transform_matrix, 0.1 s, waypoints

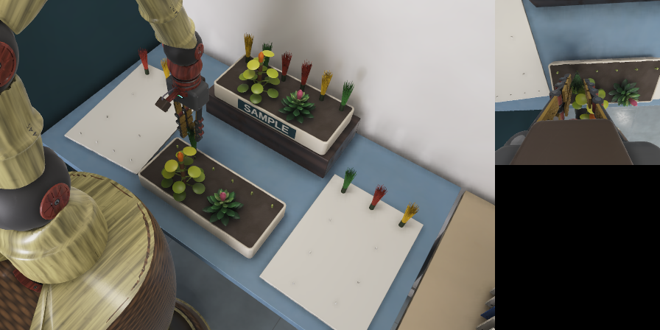R 464 81 178, -1 0 -100, 0 -100 0, 26. Base. Camera -54 -436 1053, 48 32 -82, 58 -81 3
matrix: 1.000 0.005 -0.005 0.464 0.005 -1.000 -0.003 0.081 -0.005 0.003 -1.000 0.178; gripper: 0.026
base: 0.000 0.000 0.000

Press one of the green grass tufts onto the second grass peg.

matrix: 1.000 0.005 0.002 0.463 0.005 -1.000 -0.008 0.081 0.002 0.008 -1.000 0.154; gripper: 0.000
base: 0.000 0.001 -0.001
